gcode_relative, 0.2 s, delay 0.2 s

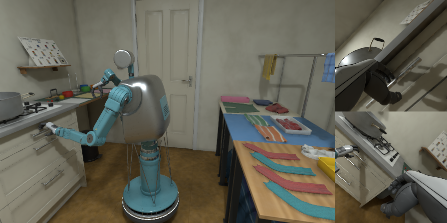R 478 -134 1003, 9 0 -100, 100 0 9, 40, tips 15 19 124, 21 74 125, 4 75 125. L 735 185 802, 86 0 -50, -50 0 -86, 40, tips 15 -20 124, 21 -74 125, 4 -74 125. Base. Camera -382 1210 1322, 19 -94 -29, -98 -20 0

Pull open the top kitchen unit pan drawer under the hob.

T1 G91 G1 X0.0 Y0.0 Z0.0 A0.0 B0.0 C0.0 S39.9
T2 G91 G1 X0.0 Y0.0 Z0.0 A0.0 B0.0 C0.0 S30.5
T2 M100 (thumb) -0.1 -5.2 0.0
T2 M100 (index) 0.0 5.0 0.0
T2 M100 (middle) 0.0 4.0 0.0
